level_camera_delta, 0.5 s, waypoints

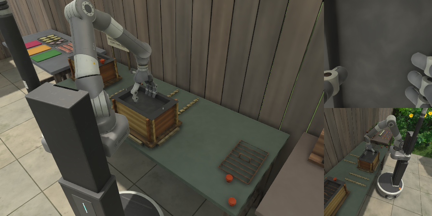R -146 789 1193, -6 99 -10, 66 12 74, 95, tips 0 -60 176, 30 59 178, 0 58 178, -30 58 178. Base. Camera 1016, -2 59 80, 100 4 0

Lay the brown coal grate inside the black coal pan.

R547434472500500500468t500511500i500478500m500477500r500477500 B500500500
